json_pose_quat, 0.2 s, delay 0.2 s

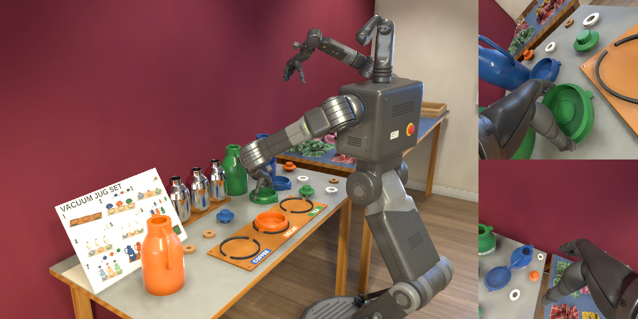R 575 -189 522, 0 0 -100, 100 0 0, 96, tips 15 -12 123, 21 106 124, 4 106 125, -13 107 122, -28 104 102. L 506 81 27, 0 0 -100, -23 97 0, 96, tips 15 19 120, 21 -114 120, 4 -113 122, -13 -107 121, -28 -106 101. Base. Camera -779 1297 811, 73 -61 -33, -65 -76 -2
{"right": {"position": [0.575, -0.189, 0.522], "rotation": [0.001, 0.707, 0.707, 0.000], "gripper": 0.096, "thumb": [0.015, -0.012, 0.123], "index": [0.021, 0.106, 0.124], "middle": [0.004, 0.106, 0.125], "ring": [-0.013, 0.107, 0.122], "little": [-0.028, 0.104, 0.102]}, "left": {"position": [0.506, 0.081, 0.027], "rotation": [0.000, 0.118, -0.993, 0.001], "gripper": 0.096, "thumb": [0.015, 0.019, 0.120], "index": [0.021, -0.114, 0.120], "middle": [0.004, -0.113, 0.122], "ring": [-0.013, -0.107, 0.121], "little": [-0.028, -0.106, 0.101]}, "base": [0.000, 0.000, 0.000]}

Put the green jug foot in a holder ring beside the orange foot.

{"left": {"position": [0.501, 0.080, 0.055], "rotation": [0.001, 0.142, -0.990, 0.001], "thumb": [0.014, -0.005, 0.125], "index": [0.020, -0.092, 0.126], "middle": [0.004, -0.104, 0.123], "ring": [-0.012, -0.103, 0.122]}}
